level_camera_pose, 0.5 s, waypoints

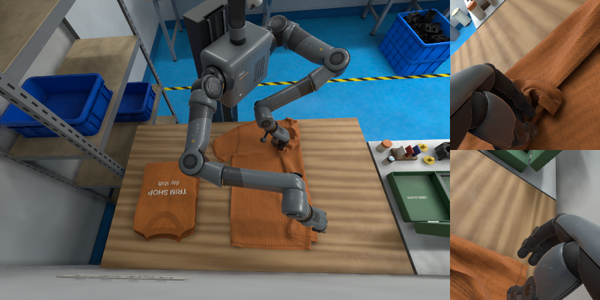R 248 825 142, -8 100 3, 96 8 -25, 40, tips 17 19 124, 26 75 125, 6 75 124, -15 75 121. L 198 926 523, -9 100 2, -99 -9 10, 7, tips 17 -36 123, 25 -60 125, 6 -60 125, -14 -59 121. Base. Camera 957, -7 87 48, 100 8 0
R562706285492600503596508475040t500500500i500500500m500500500r500500500 L549732381491600502401491510007t500500500i500500500m500500500r500500500 B500500500

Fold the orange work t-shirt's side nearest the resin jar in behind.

R562706286492600503596508475040 L540715383493600502404493526027t500513500i501489500m500490500r499488500
